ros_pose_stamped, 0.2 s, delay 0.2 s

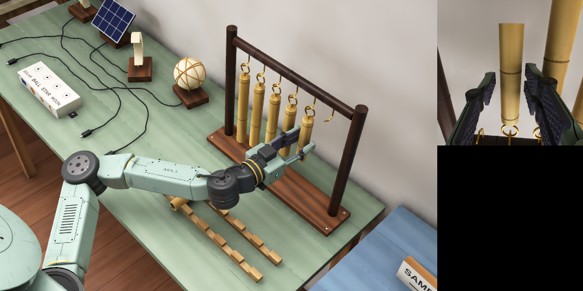R 869 -199 216, 96 -29 0, 29 96 0, 40. Camera 35 -533 1141, 56 39 -73, 58 -82 0
pose: {position: {x: 0.8692, y: -0.1993, z: 0.2160}, orientation: {x: 0.104, y: 0.700, z: -0.103, w: 0.699}}
gripper: {position: 0.0401}

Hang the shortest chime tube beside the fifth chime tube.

pose: {position: {x: 0.7866, y: -0.1706, z: 0.2111}, orientation: {x: 0.108, y: 0.768, z: -0.093, w: 0.624}}
